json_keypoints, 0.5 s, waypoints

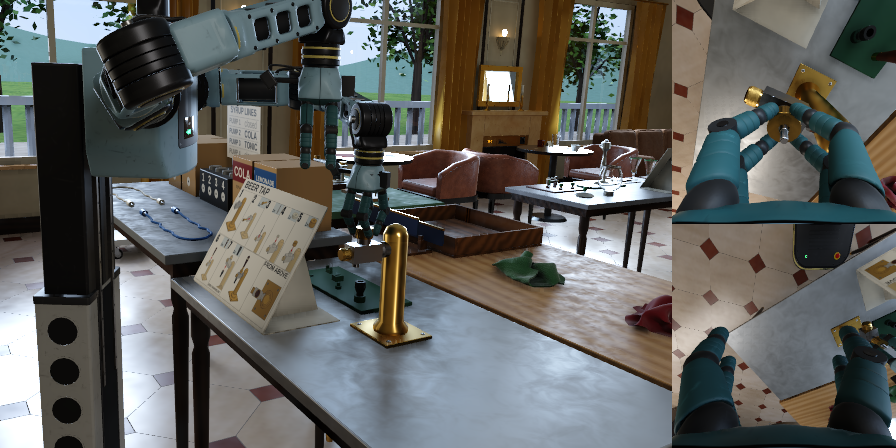R 373 -301 419, 0 0 -100, 0 100 0, 112, tips 19 -66 131, 19 66 131, -19 66 131, -19 -66 131. L 474 -20 238, -1 2 -100, 60 80 1, 10, tips 19 13 130, 19 -13 130, -19 -13 130, -19 13 130. Base. Camera 364 -1347 544, 4 98 -22, 100 -3 4
{"right": {"points": [373.0, -301.5, 539.0, 372.6, -367.3, 418.9, 372.7, -235.6, 419.0], "thumb": [18.6, -65.9, 131.2], "index": [18.6, 65.7, 131.2], "middle": [-18.6, 65.7, 131.2], "ring": [-18.6, -65.7, 131.2]}, "left": {"points": [476.0, -22.1, 358.1, 483.6, -8.1, 238.2, 465.4, -32.3, 238.1], "thumb": [18.7, 13.2, 129.9], "index": [18.6, -13.3, 130.3], "middle": [-18.6, -13.1, 129.9], "ring": [-18.6, 13.3, 130.2]}, "base": [0.0, 0.0, 0.000]}

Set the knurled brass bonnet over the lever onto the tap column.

{"right": {"points": [372.5, -301.3, 539.2, 372.4, -367.2, 419.2, 372.4, -235.5, 419.1]}, "left": {"points": [475.4, -22.9, 354.6, 476.5, -11.7, 234.8, 470.0, -30.6, 234.6], "thumb": [18.0, 3.3, 125.9], "index": [19.6, 5.5, 121.5], "middle": [-17.6, 2.9, 122.9], "ring": [-17.6, -2.9, 122.6]}}
